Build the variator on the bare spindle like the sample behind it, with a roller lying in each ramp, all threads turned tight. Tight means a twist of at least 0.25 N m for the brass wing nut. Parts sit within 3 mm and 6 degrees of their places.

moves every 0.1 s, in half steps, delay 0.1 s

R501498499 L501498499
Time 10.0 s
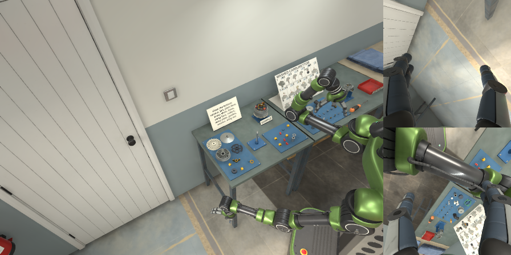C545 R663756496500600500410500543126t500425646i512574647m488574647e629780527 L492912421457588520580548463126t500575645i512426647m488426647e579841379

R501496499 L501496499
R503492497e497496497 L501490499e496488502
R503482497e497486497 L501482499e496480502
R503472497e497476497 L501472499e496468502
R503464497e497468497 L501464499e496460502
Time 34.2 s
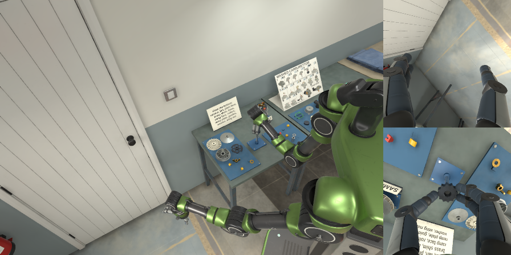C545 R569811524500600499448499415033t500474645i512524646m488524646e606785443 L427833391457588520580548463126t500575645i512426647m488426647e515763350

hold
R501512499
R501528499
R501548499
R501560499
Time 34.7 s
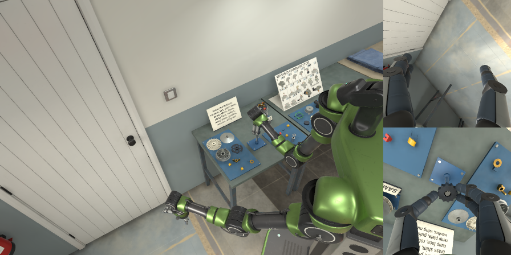C545 R569814524500600499448499415033t500474645i512524646m488524646e607785442 L427833391457588520580548463126t500575645i512426647m488426647e515763350

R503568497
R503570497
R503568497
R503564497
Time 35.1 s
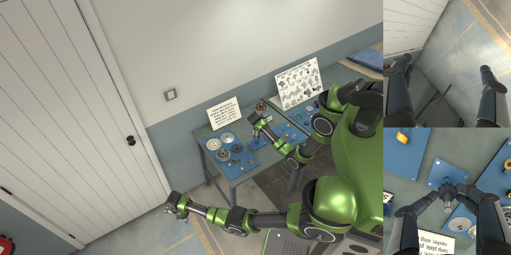C545 R569827524500600498448499415033t500474645i512524646m488524646e609786440 L427833391457588520580548463126t500575645i512426647m488426647e515763350

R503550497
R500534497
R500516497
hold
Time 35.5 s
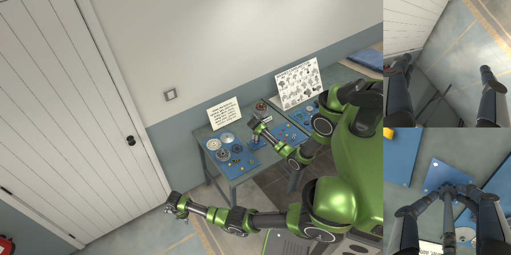C545 R569836524500600499448499415033t500474645i512524646m488524646e609786439 L427833391457588520580548463126t500575645i512426647m488426647e515763350

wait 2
Rt500504499i500496499m500496499
Rt500501500i500500501m500500501
Rt500498500i500502500m500502500
Rt500497500i500503500m500503500
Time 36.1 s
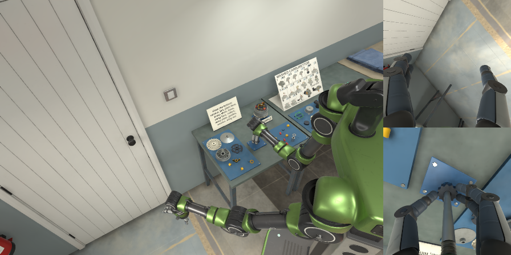C545 R569836524500600499448499415035t500473645i512525647m488525647e609786439 L427833391457588520580548463126t500575645i512426647m488426647e515763350

Rt500496499i500504499m500504499
Rt500497500i500504500m500504500
Ri500504500m500504500
Rm500503500
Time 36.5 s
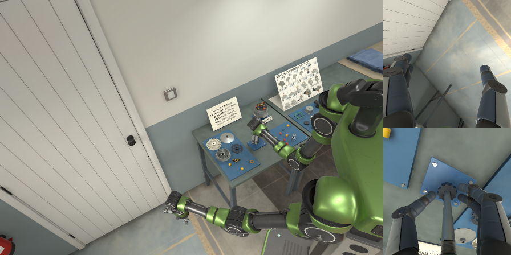C545 R569836524500600499448499415043t500469645i512530647m488529647e609786439 L427833391457588520580548463126t500575645i512426647m488426647e515763350

R501492499t500499501
R501476499
R501456499
R501438499
R501426499
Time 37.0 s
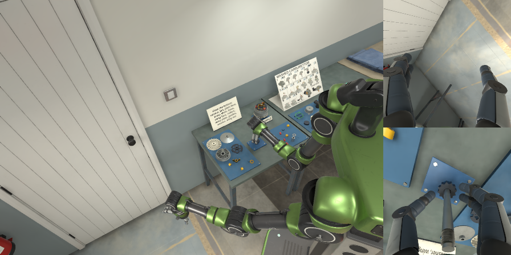C545 R569831524500600499448499415045t500468646i512531647m488531647e609786439 L427833391457588520580548463126t500575645i512426647m488426647e515763350

R501420499
R501422499
R501424499
R489436501500494500500
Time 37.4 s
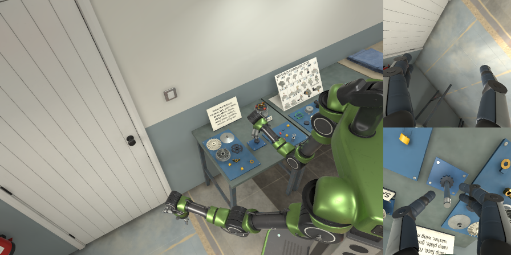C545 R569817524499600499448499415046t500468646i512531647m488531647e607785442 L427833391457588520580548463126t500575645i512426647m488426647e515763350

R469456502500486500500
R441480503500474500500
R412496505500462500500
R391510508500452500500
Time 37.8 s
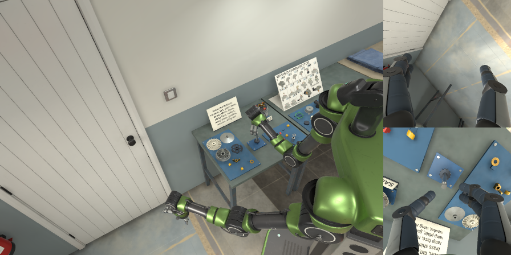C545 R562811525500600499457499410046t500468646i512531647m488531647e603784445 L427833391457588520580548463126t500575645i512426647m488426647e515763350

R380518508499446501500
R376524510499444501500
R374526509501444501500
R376530507501446501500
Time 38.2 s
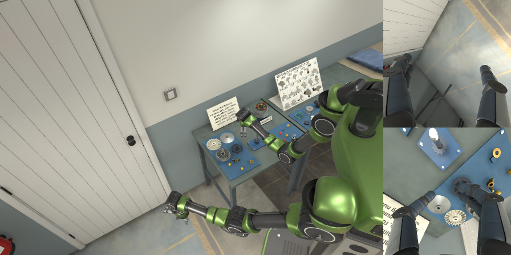C545 R540814527501600498489498401046t500468646i512531647m488531647e594780450 L427833391457588520580548463126t500575645i512426647m488426647e515763350

R376532507500446503500
R377534508500444503500
R377536508500444503500
R381540507500446503500
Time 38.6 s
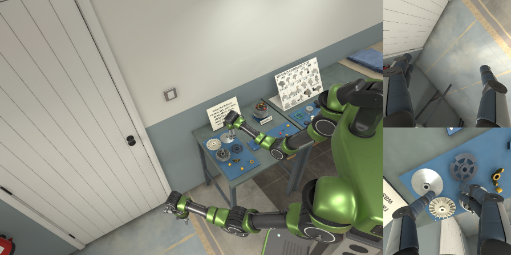C545 R517820529502600498523498403046t500468646i512531647m488531647e583774456 L427833391457588520580548463126t500575645i512426647m488426647e515763350

R386540508500450503500
R400540507500456503500
R417538506502462504500
R441534503502472504500
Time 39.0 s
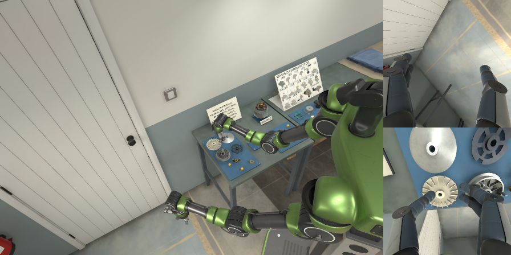C545 R497828530502600498551497414046t500468646i512531647m488531647e572764462 L427833391457588520580548463126t500575645i512426647m488426647e515763350

R465526501501482501500
R484518499
hold
hold
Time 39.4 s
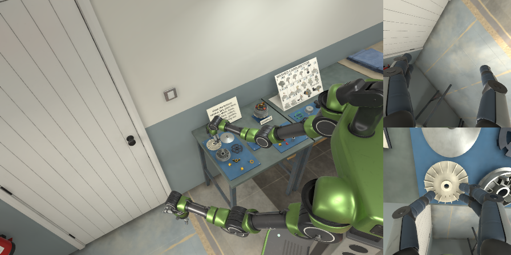C545 R491833531502600499560498420046t500468646i512531647m488531647e567759464 L427833391457588520580548463126t500575645i512426647m488426647e515763350

hold
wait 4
R501504499t500505500i500495500m500495500
R503512500500500503500
R501520501t500506500i500495500m500495500
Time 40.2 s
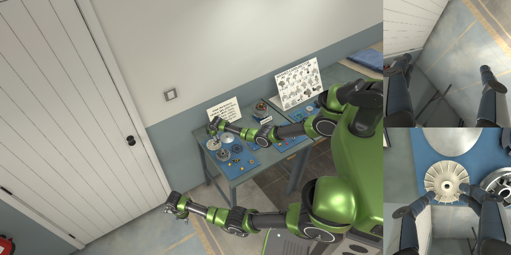C545 R490834531501600499560498420042t500470646i512529647m488529647e567759465 L427833391457588520580548463126t500575645i512426647m488426647e515763350

R504526501t500506500i500495500m500495500
R503526500t500502500i500499500m500499500
R504526498t500506498i500495499m500495499
R501520499t500501500i500498500m500498500
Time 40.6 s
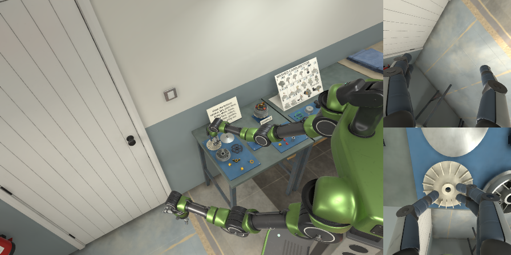C545 R490839531500600499560499420032t500476646i512524647m488525647e566757466 L427833391457588520580548463126t500575645i512426647m488426647e515763350

R501514499t500505499i500497500m500497500
Rt500507498i500495499m500495499
Rt500499500i500499500m500499500
Ri500501500m500501500
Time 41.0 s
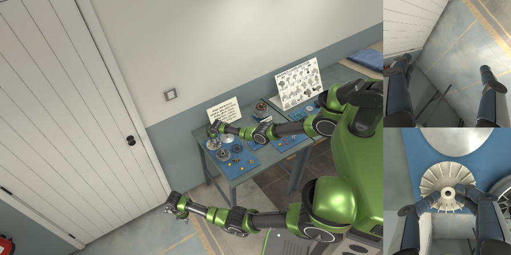C545 R490841532500600499560499420022t500481644i512521646m488521646e565756467 L427833391457588520580548463126t500575645i512426647m488426647e515763350

Rt500495502i500502501m500502501
Rt500496502
Rt500496501
Rt500496501
Rt500504500i500495500m500495500
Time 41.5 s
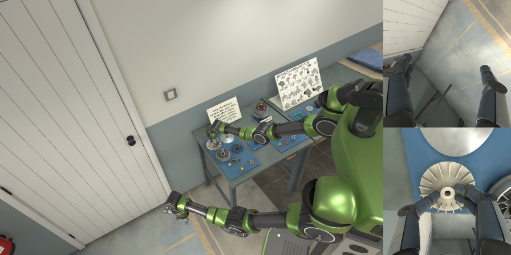C545 R490841532500600499560499420026t500477645i512521646m488521646e565756467 L427833391457588520580548463126t500575645i512426647m488426647e515763350

hold
Rt500505500m500495500
Ri500499500m500498500
Rt500504499i500497499m500497499
Rt500508497i500493498m500494498
Rt500511496i500491497m500491497
Rm500492497
